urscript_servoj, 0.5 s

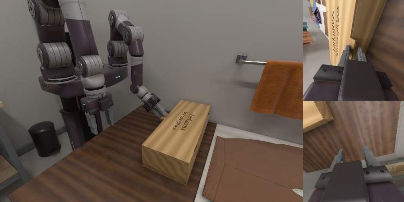R joints 9 15 30 124 2 9 -4, 334 -230 226, 4 0 -100, -12 -99 -1, 60. L joints -21 18 90 76 -159 55 92, 421 119 119, 77 1 -64, -64 -2 -77, 26. Torso joints 844. Base. Camera 723 -531 532, -46 79 -41, 87 50 -1
servoj([0.1512, 0.2680, 0.5162, 2.1555, 0.0370, 0.1614, -0.0635]) # right
rq_move(91) # right
servoj([-0.3648, 0.3153, 1.5748, 1.3310, -2.7808, 0.9524, 1.6137]) # left
rq_move(185) # left
set_torso([0.844])
set_base([0.000, 0.000, 0.0000])

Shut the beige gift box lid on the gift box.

servoj([0.1515, 0.2636, 0.5247, 2.1516, 0.0376, 0.1609, -0.0643]) # right
servoj([-0.3731, 0.2445, 1.5643, 1.4253, -2.7842, 0.9253, 1.6202]) # left
rq_move(124) # left
